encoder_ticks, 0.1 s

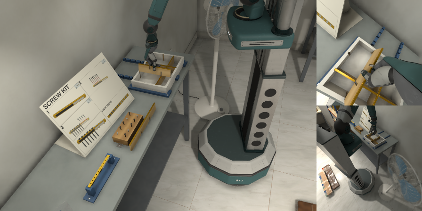R joints -5 53 102 25 32, 516 71 942, -53 27 -80, 72 -36 -60, 0, tips 40 58 114, 20 43 117, 5 43 114. Torso joints 823. Base. Camera 350 1278 1837, 11 -71 -70, -99 -7 -8
1991,2649,3204,2335,2411,0,40,58,114,20,43,117,5,43,114,823,0,0,2048

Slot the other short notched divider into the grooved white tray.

1991,2656,3203,2327,2412,0,31,65,111,20,41,116,4,43,114,823,0,0,2048
